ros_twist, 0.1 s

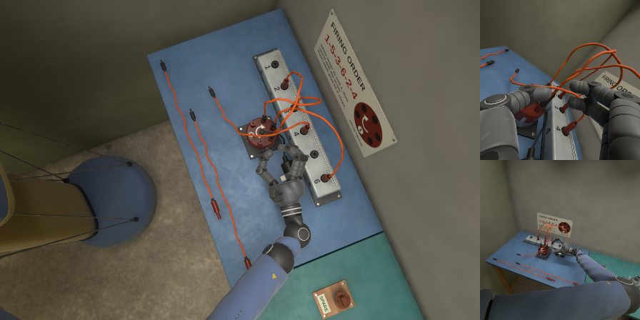R 848 -341 192, 30 95 -4, 78 -22 59, 28, tips 0 -26 159, 15 24 160, -15 24 160. Base. Camera 651 -466 1121, 9 15 -98, 88 -48 0

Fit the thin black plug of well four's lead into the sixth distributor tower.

twist: {linear: {x: -0.096, y: 0.059, z: 0.020}, angular: {x: -0.23, y: -0.42, z: 0.53}}
gripper: {position: 0.028}
thumb: {thumb_x: 0.000, thumb_y: 0.000, thumb_z: 0.000}
index: {index_x: 0.000, index_y: 0.000, index_z: 0.000}
middle: {middle_x: 0.000, middle_y: 0.000, middle_z: 0.000}
cmd_vel: {linear: {x: 0.000, y: 0.000}, angular: {z: 0.00}}
